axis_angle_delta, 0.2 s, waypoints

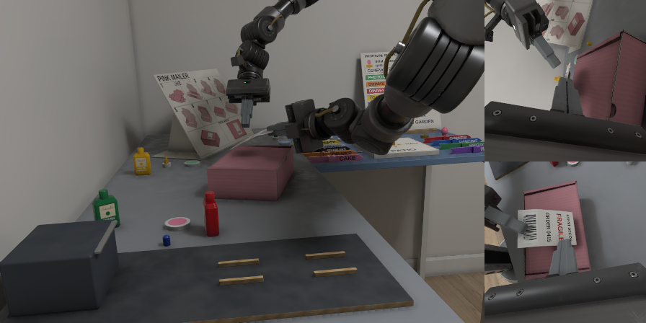R 530 -229 143, 11 63 -77, 99 -17 0, 0. L 462 -159 131, 70 -69 -18, -20 4 -98, 0. Base. Camera 500 821 305, 4 -97 -25, -100 -3 -5

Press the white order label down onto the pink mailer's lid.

right position: 0.4 1.7 -0.6; rotation: -0.81 0.00 -0.59 0.2; gripper: 0.0
left position: 0.1 0.1 -1.1; rotation: -0.10 0.24 -0.97 0.3; gripper: 0.0
base: 0.0 0.0 0.0
